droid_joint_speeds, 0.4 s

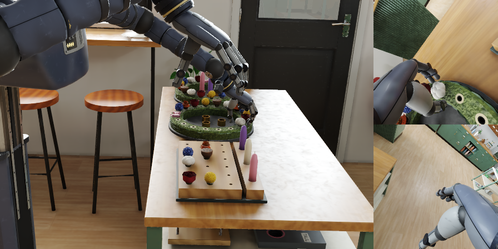R joints 91 66 -71 122 -109 86 -126, 500 -268 410, 0 0 -100, 100 0 0, 96, tips 15 -12 123, 21 106 124, 4 106 125, -13 107 122, -28 104 102. L joints 38 71 -66 84 39 -36 41, 528 524 68, -2 21 -98, -99 -11 0, 47, tips 15 -16 124, 24 -78 125, 6 -78 125, -10 -41 61, -21 -40 55. Torso joints 799. Base. Camera 603 -1109 640, -15 93 -34, 98 18 3

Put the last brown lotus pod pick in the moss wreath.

[0.00, 0.00, 0.00, 0.00, 0.00, 0.00, 0.00, 0.00, 0.000, 0.000, 0.000, 0.000, 0.000, 0.000, 0.000, 0.000, 0.000, 0.000, 0.000, 0.000, 0.000, 0.000, 0.000, 0.08, 0.14, 0.06, 0.25, 0.10, -0.19, -0.03, 0.51, 0.000, 0.000, 0.000, 0.000, 0.000, 0.000, 0.000, 0.000, 0.000, 0.000, 0.000, 0.003, 0.000, 0.002, 0.007, 0.000, 0.000, 0.000, 0.000]
